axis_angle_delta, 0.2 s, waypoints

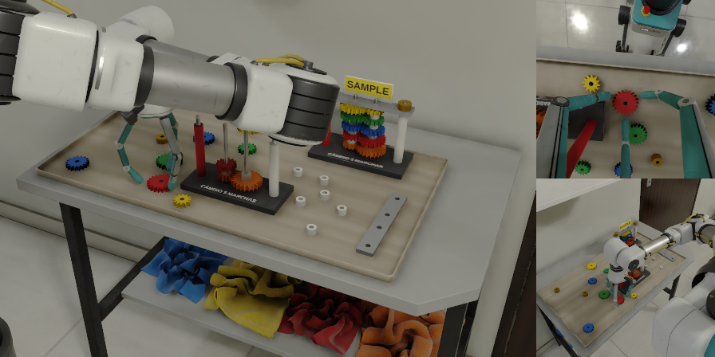R 434 -83 28, 0 0 -100, 32 95 0, 64, tips 0 -39 199, 33 19 199, -33 19 199. Base. Camera -379 -822 739, 71 43 -55, 52 -85 0

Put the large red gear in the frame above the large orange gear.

position: 0.0 0.0 -1.0; rotation: 0.09 -0.83 -0.56 0.1; gripper: 6.5; index: 0.0 0.0 0.0; middle: 0.0 0.0 0.0
base: 0.0 0.0 0.0
